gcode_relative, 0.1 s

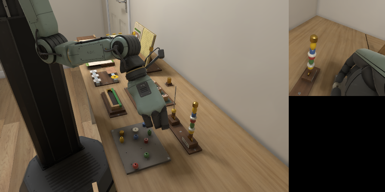R 614 166 86, 7 28 -96, 90 -43 -6, 4, tips 22 39 128, 24 71 130, 8 53 80, -14 50 71. Camera 979 -216 528, -64 55 -54, 65 76 0

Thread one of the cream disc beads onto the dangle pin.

G91 G1 X-14.7 Y11.0 Z14.0 A0.6 B1.0 C-2.9 S0.5
M100 (thumb) 0.8 1.9 -0.9
M100 (middle) 0.0 0.5 -1.4
M100 (ring) 0.0 0.0 -1.3
